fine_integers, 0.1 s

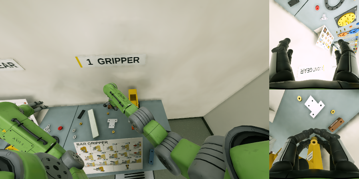R 542 125 959, -1 0 -100, 77 64 -1, 0, tips 18 -7 146, 18 6 146, -18 16 147, -18 -18 146. L 410 579 1191, 41 49 -77, -76 65 0, 126, tips 18 74 147, 18 -74 147, -18 -74 147, -18 74 147. Base. Camera 128 -3 1681, 65 -6 -76, -9 -100 0
54233,12483,95878,-13311,-28364,42,0,1837,-712,14600,1842,587,14575,-1842,1593,14651,-1842,-1768,14645,41003,57920,119079,-10436,22567,3776,12610,1842,7394,14661,1842,-7403,14657,-1842,-7406,14655,-1842,7403,14656,0,0,0

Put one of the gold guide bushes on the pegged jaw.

53476,12468,96365,-13340,-28430,-18,0,1836,-464,14512,1842,238,14416,-1842,1093,14491,-1842,-1244,14479,40037,57849,119469,-10423,22504,3732,12610,1842,7401,14657,1842,-7409,14653,-1842,-7409,14653,-1842,7409,14653,-4943,-190,19
